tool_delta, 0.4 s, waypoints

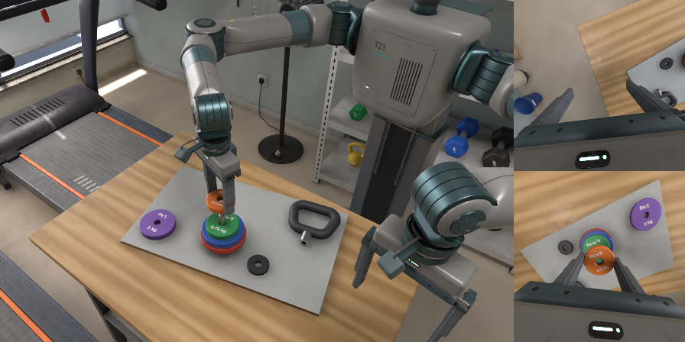R -84 684 645, 1 100 1, -58 0 82, 71. L 233 582 308, 0 100 0, -70 0 71, 128. Base. Camera 1698, 1 67 74, 100 -1 0

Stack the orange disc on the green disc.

R506489500500502499490 L500501499500500500500 B500500500
